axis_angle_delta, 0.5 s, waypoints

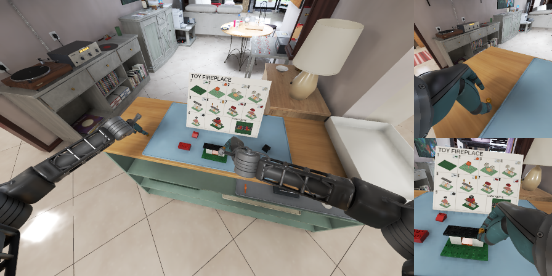R 610 14 77, 20 45 -87, 97 -24 10, 1, tips 15 39 124, 16 64 126, 7 45 63, -10 43 56. L 655 468 54, 37 -23 -90, -51 -86 1, 24, tips 15 -20 124, 15 -74 126, 7 -44 74, -10 -40 66. Base. Camera 234 16 620, 61 13 -78, 21 -98 0

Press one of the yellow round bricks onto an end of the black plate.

right position: 0.3 -0.1 -0.2; rotation: -0.12 -0.99 0.11 0.1; gripper: 0.0; thumb: 0.2 1.6 -0.6; index: 0.2 -1.5 -0.5; middle: 0.0 0.0 0.0; ring: 0.0 0.0 0.0
left position: 0.0 0.0 0.0; gripper: 2.4; thumb: 0.0 0.0 0.0; index: 0.0 0.1 0.0; middle: 0.0 0.0 0.1; ring: 0.0 0.0 0.0
base: 0.0 0.0 0.0
